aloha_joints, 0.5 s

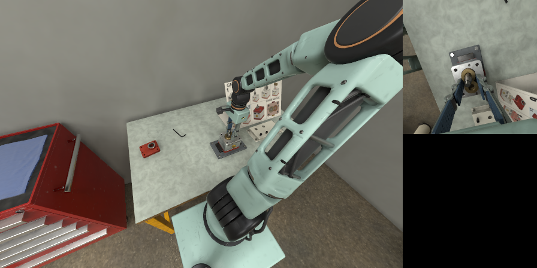R joints 83 29 58 122 -33 48 -95, 355 -224 117, 0 0 -100, 100 1 0, 36. Torso joints 379. Base. Camera -9 104 662, 59 -25 -76, -39 -92 0
[1.453, 0.499, 1.016, 2.121, -0.584, 0.835, -1.655, 0.26, 0.379, 0.000, 0.000, 0.000]

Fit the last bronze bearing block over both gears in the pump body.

[1.460, 0.503, 1.019, 2.119, -0.579, 0.834, -1.664, 0.34, 0.380, 0.000, 0.000, 0.000]
